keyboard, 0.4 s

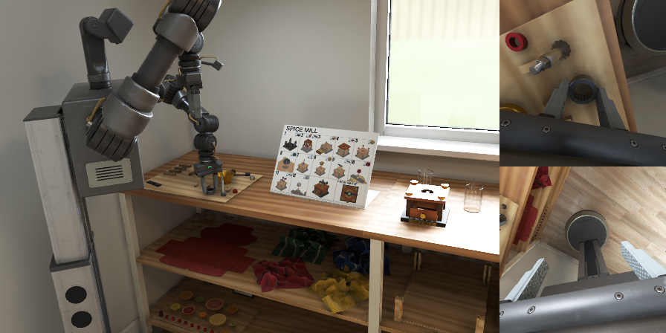R -189 288 1403, 0 100 0, 26 0 -97, 110. L -217 722 1835, 0 100 0, -89 1 -45, 41. Base. Camera 755, -2 33 95, 100 6 0

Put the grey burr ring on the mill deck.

L> d10 r83 w1 q1 x40
